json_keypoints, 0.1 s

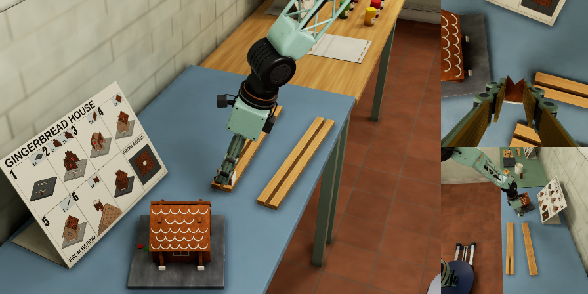R 822 427 115, 30 4 -95, 15 -99 0, 31. Base. Camera 367 1457 993, 34 -74 -58, -91 -41 -1
{"arm": {"points": [785.0, 421.4, 229.4, 817.7, 452.1, 115.1, 825.3, 401.2, 115.3]}, "base": [0.0, 0.0, 0.000]}

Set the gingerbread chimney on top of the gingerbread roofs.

{"arm": {"points": [784.9, 427.1, 232.3, 817.4, 456.9, 117.9, 826.1, 408.1, 118.5]}, "base": [0.1, 0.0, 0.000]}
